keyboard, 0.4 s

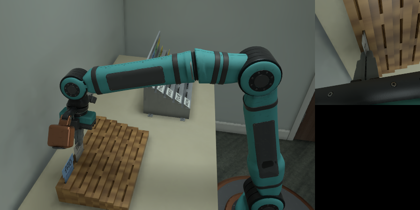R -252 666 705, -7 99 -12, 99 5 -16, 0. Base. Camera 812, 2 58 82, 100 -4 0

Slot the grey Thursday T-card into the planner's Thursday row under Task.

> d21 r51 w21
